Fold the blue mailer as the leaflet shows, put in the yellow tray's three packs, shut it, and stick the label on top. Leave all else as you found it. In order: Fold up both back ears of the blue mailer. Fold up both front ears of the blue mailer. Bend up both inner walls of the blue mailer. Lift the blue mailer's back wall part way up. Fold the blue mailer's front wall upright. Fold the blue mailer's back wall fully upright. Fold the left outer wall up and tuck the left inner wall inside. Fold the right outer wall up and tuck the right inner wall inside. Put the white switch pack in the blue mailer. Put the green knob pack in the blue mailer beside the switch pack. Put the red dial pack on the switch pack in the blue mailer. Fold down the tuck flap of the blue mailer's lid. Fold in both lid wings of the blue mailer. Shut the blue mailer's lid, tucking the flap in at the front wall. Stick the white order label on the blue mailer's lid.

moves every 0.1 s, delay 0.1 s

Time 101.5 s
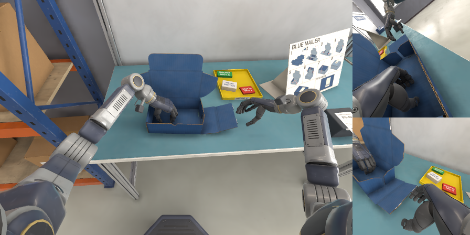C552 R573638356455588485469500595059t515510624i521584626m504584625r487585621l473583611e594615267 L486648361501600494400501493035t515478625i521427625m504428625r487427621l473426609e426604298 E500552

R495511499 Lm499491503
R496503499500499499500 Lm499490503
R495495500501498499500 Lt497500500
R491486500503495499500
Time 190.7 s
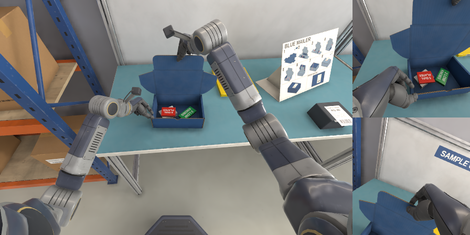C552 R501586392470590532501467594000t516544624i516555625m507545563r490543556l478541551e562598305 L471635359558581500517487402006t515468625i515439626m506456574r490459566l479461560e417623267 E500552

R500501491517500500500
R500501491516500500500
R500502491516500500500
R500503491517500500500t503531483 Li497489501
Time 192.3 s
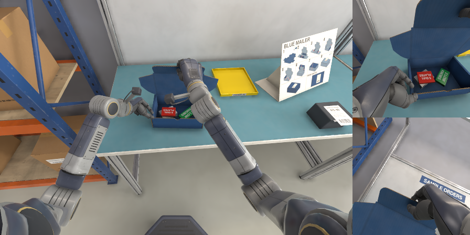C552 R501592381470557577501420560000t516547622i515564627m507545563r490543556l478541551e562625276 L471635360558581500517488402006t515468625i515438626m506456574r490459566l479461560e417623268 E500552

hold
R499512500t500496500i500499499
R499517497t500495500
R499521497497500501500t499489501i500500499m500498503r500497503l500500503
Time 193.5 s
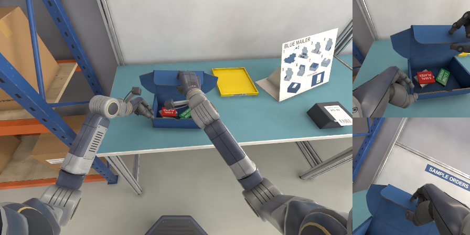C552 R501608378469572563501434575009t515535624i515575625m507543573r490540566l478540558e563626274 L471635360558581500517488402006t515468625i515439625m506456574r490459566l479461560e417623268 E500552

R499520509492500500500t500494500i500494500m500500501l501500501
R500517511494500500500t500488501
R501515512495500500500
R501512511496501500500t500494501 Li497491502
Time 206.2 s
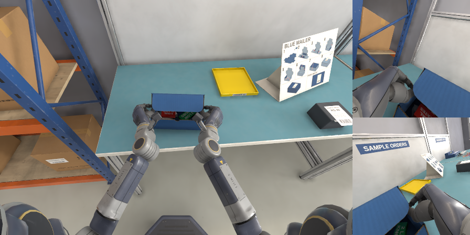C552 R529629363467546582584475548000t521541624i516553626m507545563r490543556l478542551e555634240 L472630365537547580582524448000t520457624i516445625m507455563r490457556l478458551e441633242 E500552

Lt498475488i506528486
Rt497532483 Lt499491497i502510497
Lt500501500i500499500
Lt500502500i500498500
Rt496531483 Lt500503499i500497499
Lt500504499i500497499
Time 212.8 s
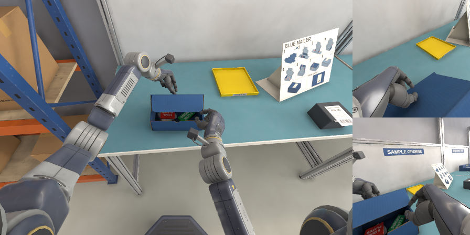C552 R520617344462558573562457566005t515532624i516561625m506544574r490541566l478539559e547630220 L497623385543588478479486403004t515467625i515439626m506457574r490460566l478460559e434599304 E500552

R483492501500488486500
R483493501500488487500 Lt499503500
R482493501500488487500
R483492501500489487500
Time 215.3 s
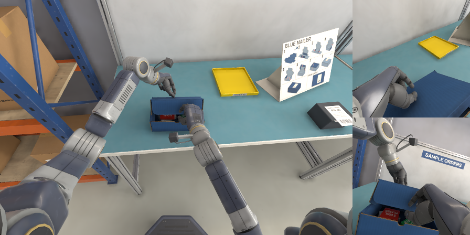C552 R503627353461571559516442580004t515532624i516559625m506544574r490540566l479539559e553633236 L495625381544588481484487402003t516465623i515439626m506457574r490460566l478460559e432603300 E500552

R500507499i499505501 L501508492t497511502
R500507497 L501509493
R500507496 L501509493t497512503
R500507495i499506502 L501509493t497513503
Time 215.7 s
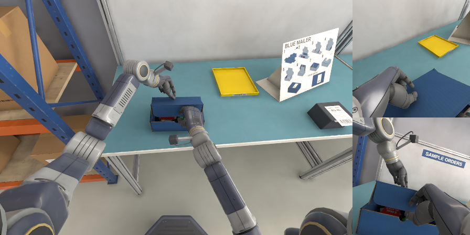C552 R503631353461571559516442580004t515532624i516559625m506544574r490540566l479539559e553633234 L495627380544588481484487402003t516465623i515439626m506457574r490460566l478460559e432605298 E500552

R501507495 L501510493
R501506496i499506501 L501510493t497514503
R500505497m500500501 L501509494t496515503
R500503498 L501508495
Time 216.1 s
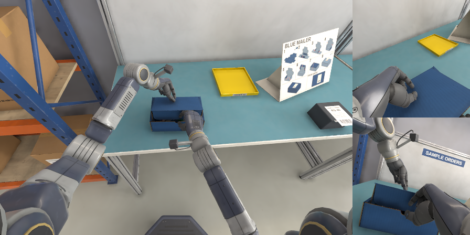C552 R503634351461571559516443580005t515532624i515561626m507544573r490540566l479539559e552633231 L495629379544588482484488402002t516464624i515439626m506457574r490460566l478460559e432607297 E500552

Lt496517502
Ri499505501m499500501
Lt496518502
Lt495518502
R501497499 Lt495519502
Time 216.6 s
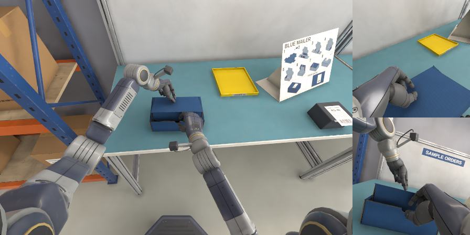C552 R503635351461571559516442580005t515532624i515561626m506543574r490540566l479539559e552633230 L495630379544588482484488402002t516465624i515439626m506457574r490460566l478460559e431607297 E500552

R505494495 L501506493
R510491491 L501506490t495519502
R517486485499500499500 L501505486
R525482483497500498500 L501504484500499500500
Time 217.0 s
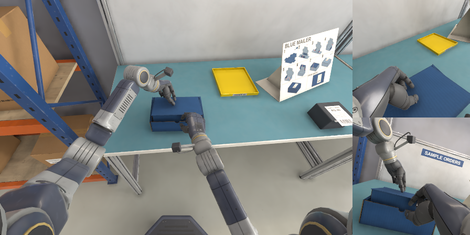C552 R508632347462572558516443581007t515532624i515564626m506544575r490540566l479539559e550632225 L495631375544588481484487402015t513478626i515439626m506457574r490460566l478460559e431609295 E500552

R531482488493499496500i500500499m500500499 L500503483500499500500t497505500e494507491
R534484495489497495500i501497499 L500504483t498500500
R535485502487496494500 L501506484t499497500
R535486506485496493500 L501508485t500495500
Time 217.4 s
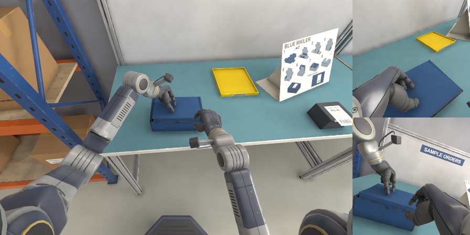C552 R523625344466582546509454589006t515532624i516562625m506544574r490540566l479539559e551633230 L495633369544588481485487402016t512479626i515439626m506457574r490460566l478460559e429613291 E500552

R536486506485497492500 L501509487t501494500
R536487506485497492500 L501509488t502492499
R534488505485497493500 L501508490t503492499
R531489504486497494500 L500507494
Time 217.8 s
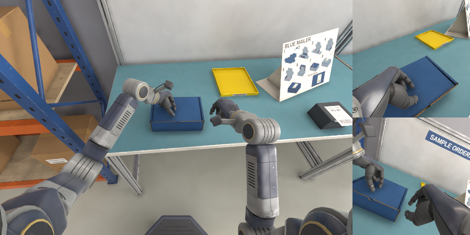C552 R538620347474593524500475597006t515532624i516561625m506544574r490540566l479539559e556633253 L495635365545588482485488402009t513471625i515438626m506457574r490460566l478460559e428616286 E500552

R523492503490498495500 L500507495
R514495502493499497500 Li500501499
R506497501
R501498499499500499500 L500506496
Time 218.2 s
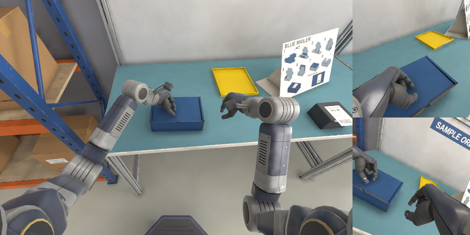C552 R546617347478597513497486599006t515532624i516561625m506544574r490540566l479539559e560630264 L495635364545588483485488402006t515468625i516438625m506456574r490460566l478460559e428616286 E500552

L500500496
R499500499 L498492496i499501500
L491480497
L482471496
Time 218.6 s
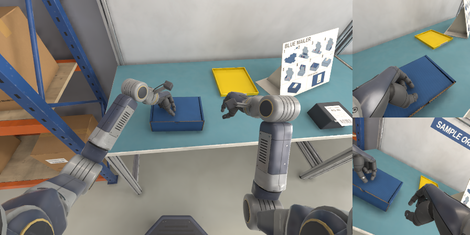C552 R546617347479597513497486599006t515532624i516561625m506544574r490540566l479539559e560630264 L493631363544588481485487402005t515468625i516439625m506456574r490460566l478460559e427615286 E500552

L474471494i500500501
L470474493
L476481495
L485489497
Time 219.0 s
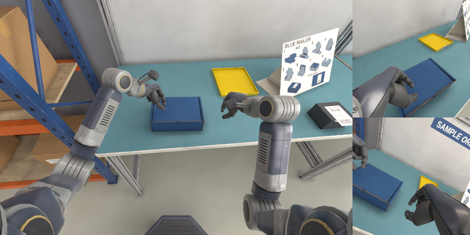C552 R546617347479597513497486599006t515532624i516561625m506544574r490540566l479539559e561630264 L482621361544588482485487402006t515468625i516439626m506456574r490460566l478460559e423614287 E500552

L493495498
hold
hold
hold
hold
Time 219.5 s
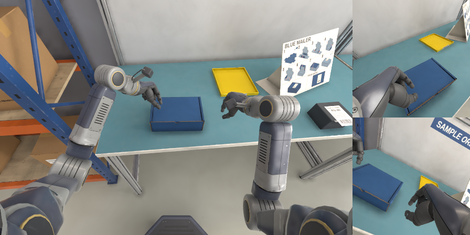C552 R546617347479597513497486599006t515532624i516561625m506544574r490540566l479539559e560630264 L480620361544588481485487402005t515468625i516439626m506456574r490460566l478460559e422613286 E500552

Rt500496501i499507502m500500504
Rt499482503i500519503m499503521
Rt500467501i502532501m499525542
Rt500463497i506531498m500548543
Rt501473496i505524496m501557527
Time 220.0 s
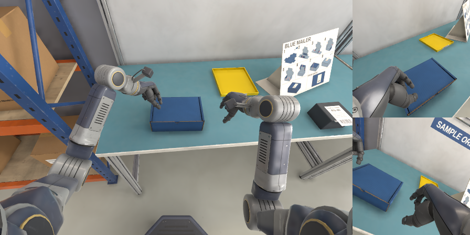C552 R546617347479597513497486599062t515502626i518592627m505566617r490540566l479539559e560630264 L480620361544588481485487402005t515468625i516439626m506456574r490460566l478460559e422613286 E500552

Ri506514497m501535509
Rm501519501
hold
hold
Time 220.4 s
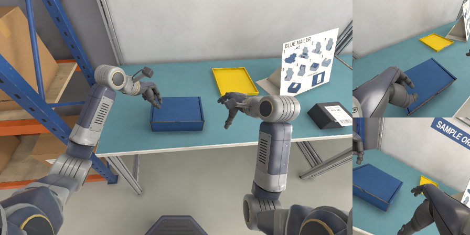C552 R546617347479597513497486599096t515488623i524606624m506605626r490540566l479539559e560630264 L480620361544588481485487402005t515468625i516439626m506456574r490460566l478460559e422613286 E500552

Li500499500
Lt500505501i500492501m500500504r500500501
Lt500519502i499477502m499496522r500501515l501503507
Lt500534500i502469501m498474543r498490540l501499528
Lt500536498i505468498m497451543r496456553l497473547
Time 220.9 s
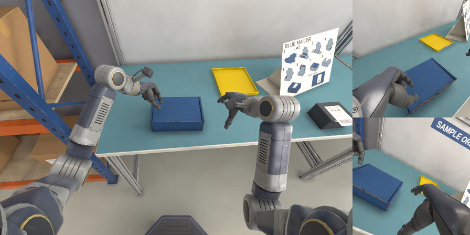C552 R546617347479597513497486599096t515488623i524606624m506606626r490540566l479539559e560630264 L481620361544588481485487402025t515479627i515424628m506456589r490462576l479463564e422613286 E500552

Lt500527496i504477496m499443526r496441539l492443538
Li504487497m500468508r499447515l493442515
Lm501482500r501472500l496462496
Lr501487497l500485494
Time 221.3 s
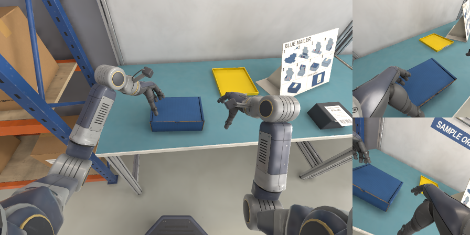C552 R546617347479597513497486599096t515488623i524606624m506606626r490540566l479539559e560630264 L481620361544588481485487402096t515511623i520395625m504400626r487401624l472406607e422613286 E500552

Lr501495498l500493496
R501499499 Lm500498500
R502499501501501500500
R506498506502503500500e505499501
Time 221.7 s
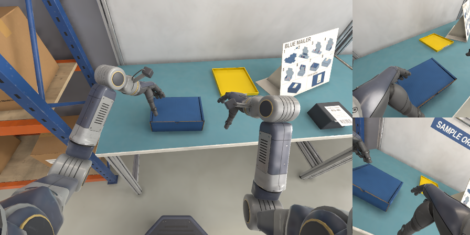C552 R546617348479597513497486599096t515488623i524606624m506606626r490540566l479539559e560630264 L481620361544588481485487402096t515512623i521394624m504394625r488393621l472399604e422613286 E500552

R511496511504506501500e507499502
R517494517506509501500e507499503
R522492522508511500500e508498503
R528489525510513500500e509497503
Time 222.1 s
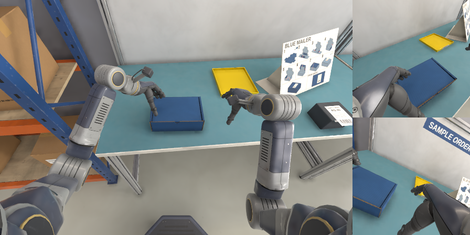C552 R552615354480595522508479597096t515488623i524606624m506606626r490540566l479539559e564629265 L480619361544588481485487402096t515512623i521394624m504393625r488393621l472399604e422613286 E500552

R535486528512515500500e511497502
R541484529514516500500e513496502
R546481529516517499500e515496501
R550477527519517497500e517496500
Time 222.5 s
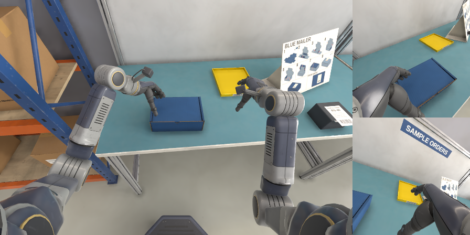C552 R569609368487589544530462587096t515488623i524606624m506606626r490540566l479539559e570627266 L481620361544588481485487402096t515512623i521394624m504393625r488393621l472398604e422613286 E500552

R553475524520516496500e518496499
R555472521521514495500e519494498 L500499498
R554470516522512493500e521493496
R552470511522509492500e522493494
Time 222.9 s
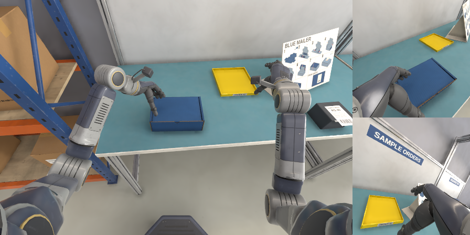C552 R593597380506572569544436563096t515488623i524606624m506606626r490540566l479539559e579624265 L481619361544588481485487402096t515512623i521394624m504393625r488393621l472398604e422614286 E500552

R548471506521505491500e522493493
R543473501519502489500e522492491
R537478497517499488500e521491489
R530484494514496488500e520491487
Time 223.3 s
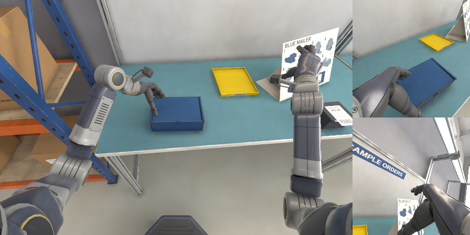C552 R614584384519546586536415538096t515488623i524606624m506606626r490540566l479539559e589621260 L480619361544588481485487402096t515512623i521394624m504393625r488393621l472398604e422613286 E500552

R524492491511493488500e519491486
R519499488507490488500e518491484
R515507486504488489500e517491483
R512515483500487491500e516491483
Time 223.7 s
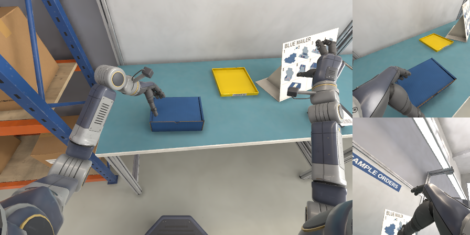C552 R625582380515531594515405529096t515488623i524606624m506606626r490540566l479539559e597617253 L480620361544588481485487402096t515512623i521394624m504393625r488393621l472398603e422614286 E500552

R511520480497487493500e515491482
R508525478494487494500e513491483
R507528477492487496500e511491483
R506528476491488497500e510491485
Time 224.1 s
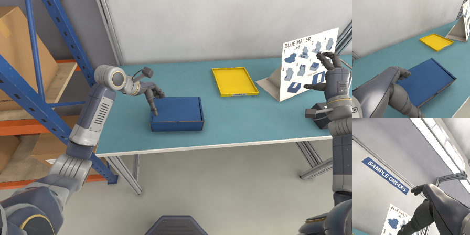C552 R629592371500535594499406535096t515488623i524606624m506606626r490540566l479539559e602613244 L480619361544588481485487402096t515512623i521394624m504393625r488393621l472398603e422613286 E500552

R505527475491490499500e508493486
R505524476491491500500e507493487
R504521479492493500500
R502517483494495500500
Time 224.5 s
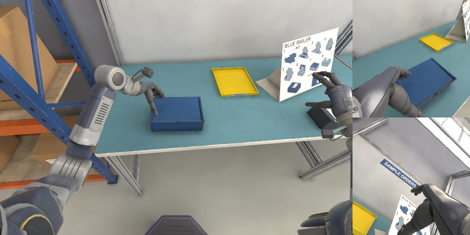C552 R631605361487548587491412547096t515488623i524606624m506606626r490540566l479539559e605611238 L480619361544588481485487402096t515512623i521394624m504393625r488393621l472397603e422613286 E500552

R501511487495496500500
R501505492
R499502496499499500500
hold
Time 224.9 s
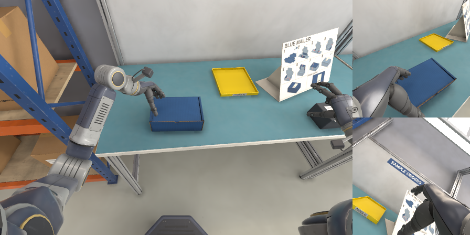C552 R632610356483553583489415552096t515488623i524606624m506606626r490540566l479539559e606609236 L480619361544588481485487402096t515512623i521394624m504393625r488393621l472397603e422613287 E500552

hold
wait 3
R499498499
R498498499
hold
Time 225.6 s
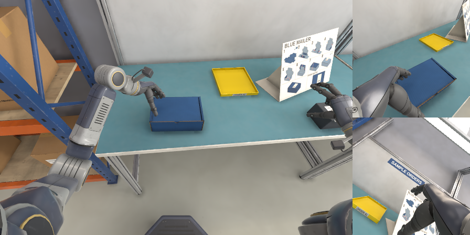C552 R632610356483553583489415552096t515488623i524606624m506606626r490540566l479539559e606609236 L480619361544588481485487402096t515513623i521394624m504393625r488393621l472397603e422613286 E500552

R499499499
hold
R499498499 Lt500491502i500503501m500504500r500504500l500503502
R499493499 L496496496502501501500t500483501i500511501m500512500r500512500l500510505
R499487499 L492492491504503502500t500484501i500513501m500512500r500512500l500510505e492500496
R499479499 L485487484508505504500t500489500i500512500m500512500r500512500l500510504
